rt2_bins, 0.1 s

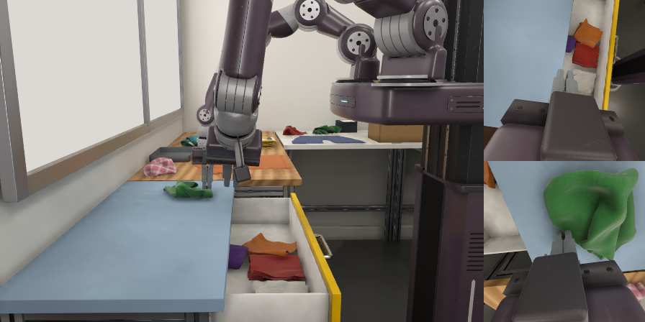R 496 -239 815, 5 4 -100, 99 10 5, 5. L 402 218 950, 7 -65 -76, -100 -1 -8, 6. Base. Camera 376 994 1136, 1 -98 -19, -100 -1 -1

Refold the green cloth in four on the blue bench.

0 128 128 128 128 128 128 244 128 128 128 128 128 128 233 128 128 128
